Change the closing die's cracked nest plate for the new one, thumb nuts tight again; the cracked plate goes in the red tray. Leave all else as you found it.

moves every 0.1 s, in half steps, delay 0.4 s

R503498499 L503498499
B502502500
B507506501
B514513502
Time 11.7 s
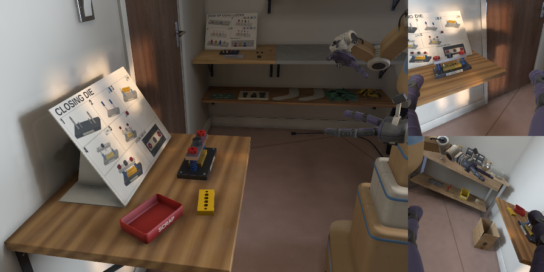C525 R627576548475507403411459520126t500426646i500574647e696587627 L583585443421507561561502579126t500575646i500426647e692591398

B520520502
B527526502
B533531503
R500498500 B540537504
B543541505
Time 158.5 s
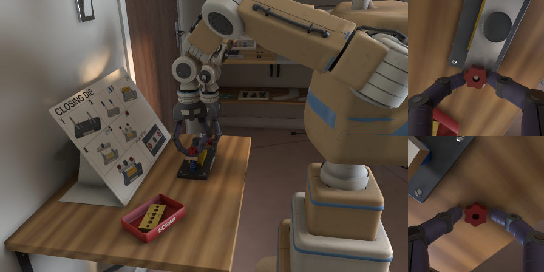C525 R501626509500600500451500587029t500478646i500523647e533523540 L487608460500600499598500518024t500521645i500481646e514511416

Rt500507498i500489497
R503492499 L503494499i500499501
R503484499 L503486499
R503468499500496500500 L503472493503498503500
R502446496500490500500 L504458484504494506500
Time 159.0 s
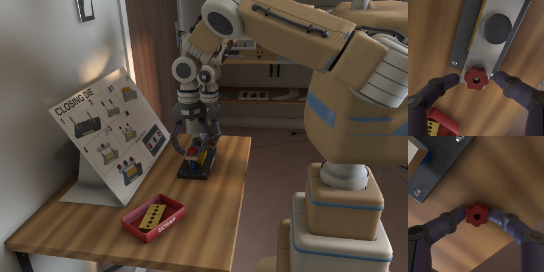C525 R501626509500600500451500587026t500480646i500522646e533523540 L487608460500600500598500518044t500531646i500470646e514511416

R498426488502480501500 L506446466508486512500e494462441
R494414474502470501500 L508442443512476518500
R487422453501460498500 L510446418518468525500
R479438435501454498500 L514454398522462531500
R476464427501456498500 L516462394525462530500
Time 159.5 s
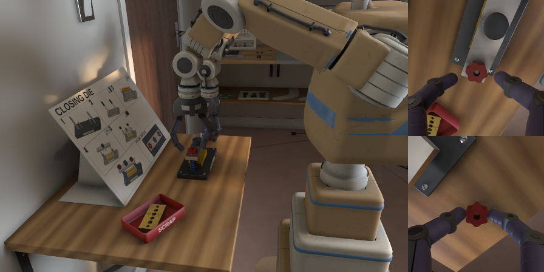C525 R501620509500600499448500585026t500480646i500522646e535519541 L487604459498600501598502520045t500531645i500470647e514507413

R476486432500462500500 L516468403524466527500
R482500449500474500500 L514476424519474521500
R491504470499486502500 L510484450512482513500t500500501
R496504488 L506490474506490507500
L506494492
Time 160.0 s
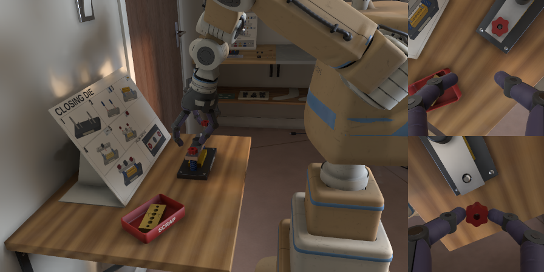C525 R496604497500600500422500563025t500480646i500522646e536509529 L488591438473595514586517548045t500531645i500470647e514496382

Le503496499
hold
L502498501500500500500
hold
hold
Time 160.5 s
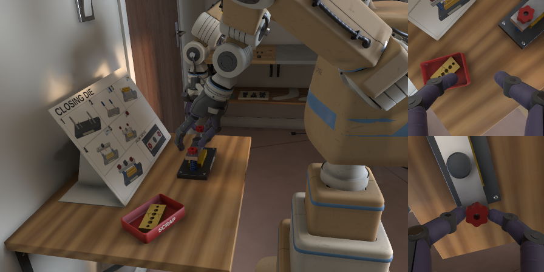C525 R493605489500600500415500552025t500480646i500522646e534511520 L489587426460589520576520562045t500531646i500470647e518494368

hold
L503496503
R505498504 L504496506
hold
hold
hold
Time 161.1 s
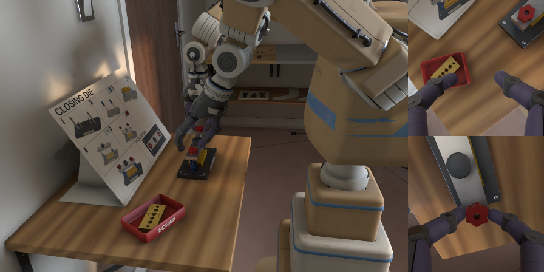C525 R493605489500600500415500553025t500480646i500522646e534511521 L489587426460589520576520562045t500531646i500470647e518494368

hold
R504502500
R504508500
R504512502
R501510503
R502506501500504500500
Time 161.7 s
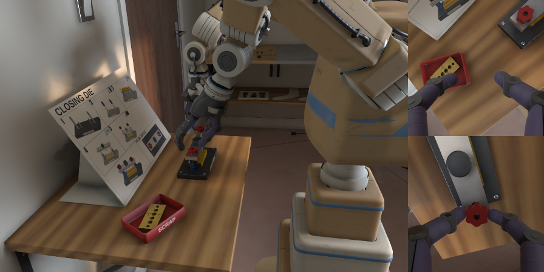C525 R493605490500600500415500553025t500480646i500522646e534511521 L489587427460590520576520562045t500531646i500470647e518493368

R502502501500520500500
R504500502500540500500
R502500501500572500500
R502500501500600500500
R502500501500616500500
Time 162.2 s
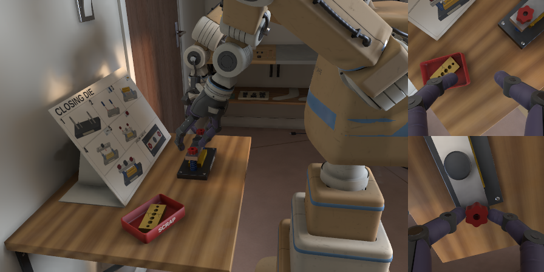C525 R493607489500600500418500557025t500480646i500521646e534513521 L489587427460589520576520562045t500531646i500470647e518493368

R502500501500620500500
R502500501500620500500
R502500501500618500500e496516500
R502500501500618500500
R502498501502618501500e498508495
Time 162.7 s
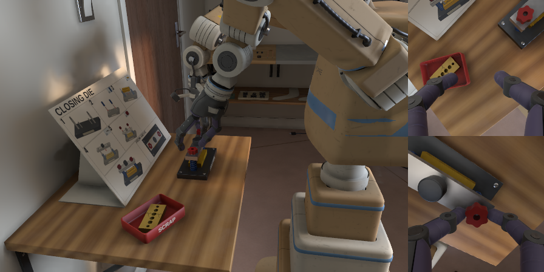C525 R493607489500600500489500599025t500480646i500521646e532518523 L489587427460590520576520562045t500531646i500470647e518493368

R501500503500620500500e500502496
R501500503500620500500e500498494
R503500503500616500500
R501500503502618501500e499504497
R503500503500616500500e500498494
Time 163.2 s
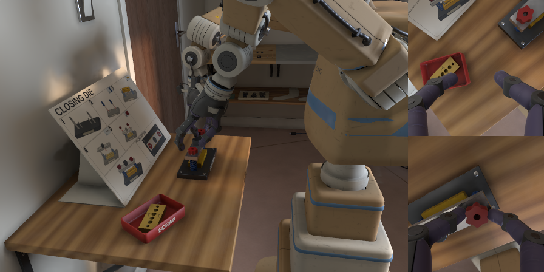C525 R493608489500600500581500558025t500480646i500522646e531520523 L489587427460590520576520562045t500531646i500470647e518493368

R504498502500614500500e501498498
R503498503500616500500e499504497
R503500503500614500500e499504497
R504500502500616500500e499504497
R504498502500616500500e499504497
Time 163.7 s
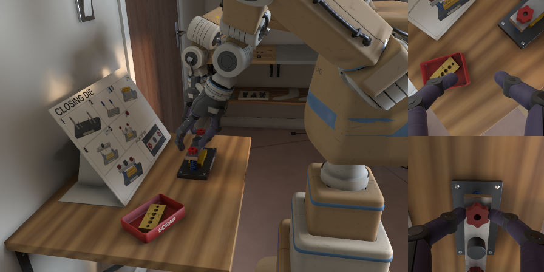C525 R493608490500600500591500458025t500480646i500522647e532520523 L489587427460590520576520562045t500531646i500470647e518494368

R504498502500616500500e499504497
R504500502500616500500e500500500
R504500502500616500500
R504498502500614500500e498506499
R504500502500618500500e501498498
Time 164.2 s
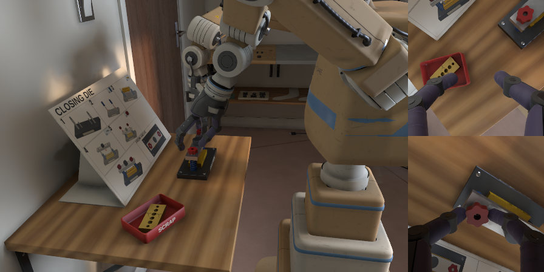C525 R493608490500600500509500400025t500480646i500522647e531520524 L489587427460590520576520562045t500531646i500470647e518493368

R504500502502618501500
R504498502500616500500e498508499
R504500502500608500500
R504500502500570500500
R504498502500526500500
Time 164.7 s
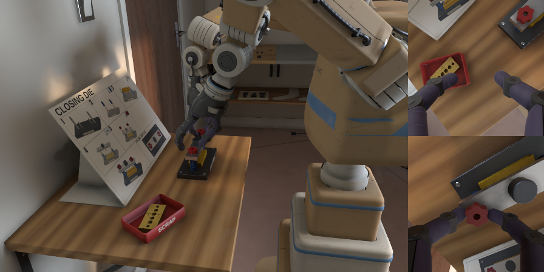C525 R493608490500600500418500442025t500480646i500521646e531520524 L489587427460590520576520562045t500531646i500470647e518493368

hold
hold
R503500503500496500500t500505498i500492498
R503500503500490500500t500502499i500497499
R504498502500474500500t500499500i500501500
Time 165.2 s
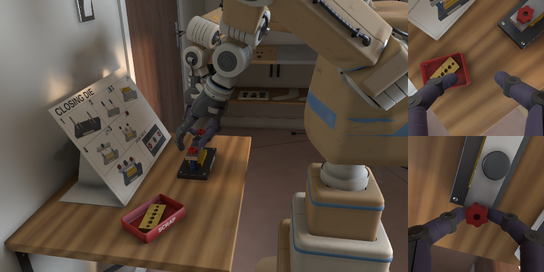C525 R493608490500600500400500491025t500480646i500521646e531522524 L489587427460590520576520562045t500531646i500470647e518493368

R504498502500450500500t500497500i500503500e503486493
R502498501499418502500t500495500i500504500
R502496501499394502500t500496500
R502494501500382500500t500496500i500501500
R502494501500378500500t500498500e507476483
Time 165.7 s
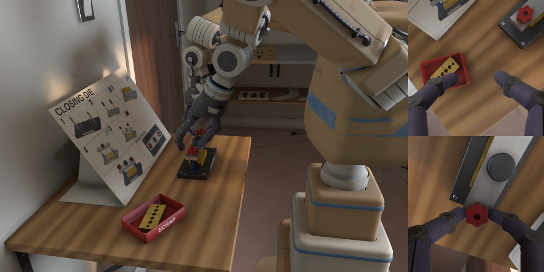C525 R493608490500600500404500471029t500478646i500523647e531520524 L489587427460590520576520562045t500531646i500470647e518493368

R502494501500380500500t500499500
R502496501500380500500
R504496502500378500500
R502496501498378499500e502496494
R502498501500378500500e499504497
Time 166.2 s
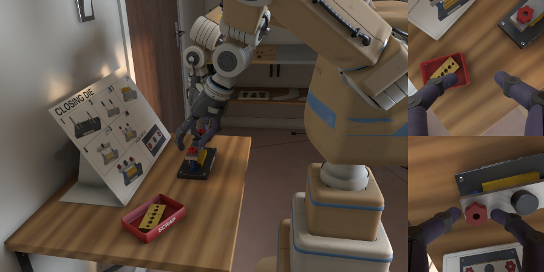C525 R493607490500600500475500403036t500473646i500525647e533514522 L489587427460590520576520562045t500531646i500470647e518493368

R504498502500378500500e497508501
R504498502500378500500e498504499
R504498502500378500500e499504497
R502498501500378500500e500502496
R504498502500380500500e499504497
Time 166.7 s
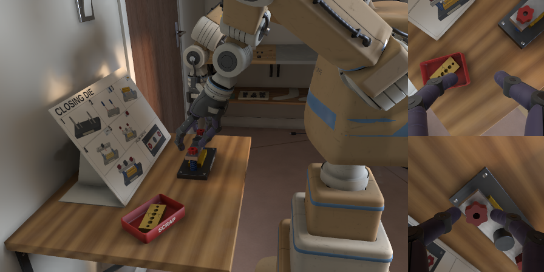C525 R493607489500600500575500433036t500473646i500525647e534512520 L489587427460589520576520562045t500531646i500470647e518493368

R501496503500378500500e500502500
R503498503500376500500e500502500
R504496502499380502500e498502499
R504496502500380500500e499502497
R502498501500380500500e499504497
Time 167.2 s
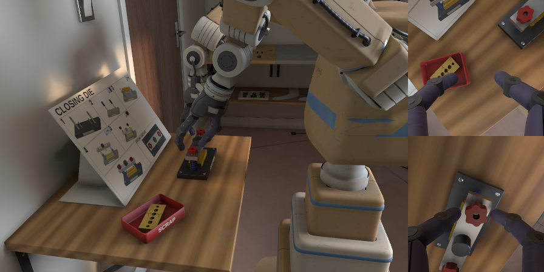C525 R493607490500600500593499536036t500473646i500525647e534512520 L489587427460590520576520562045t500531646i500470647e518493368

R502498501500376500500e499504497
R502498501498380499500e500502500
R504498502500380500500e500502500
R504498502500378500500
R504496502500388500500
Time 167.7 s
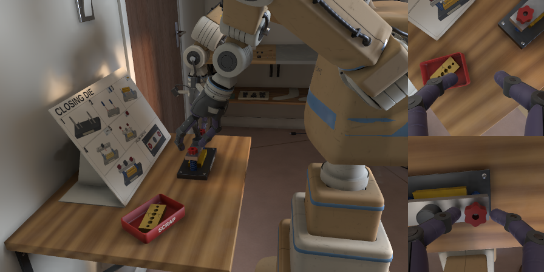C525 R493607490500600500510500599036t500473646i500525647e534512520 L489587427460590520576520562045t500531646i500470647e518493368

R504498502500428500500
hold
R502498501
hold
Rt500506500i500495500
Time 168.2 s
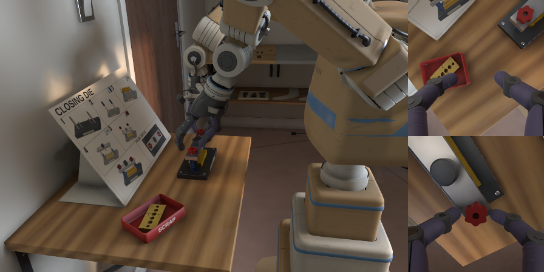C525 R493607490500600501427500568036t500473646i500525647e535510519 L489587427460590520576520562045t500531646i500470647e518493368

hold
Ri500495500
Rt500507498i500490497
Rt500514494i500480492
Rt500516493i500477490
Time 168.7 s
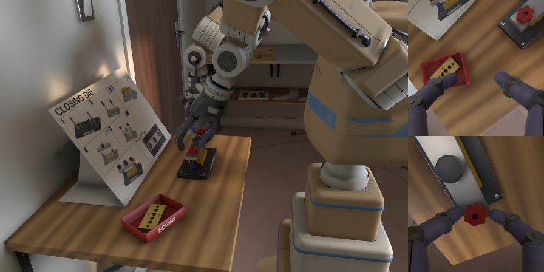C525 R493607490500600500423500564031t500476646i500524647e535510518 L489587427460590520576520562045t500531646i500470647e518493368

R503496503500508500500t500514494i500480492
R503496503500546500500t500515495i500479492
R504496502500590500500t500517494i500476491
R504496502499612502500i500476490
R504498502499616502500
R502496501500616500500t500515494i500478491
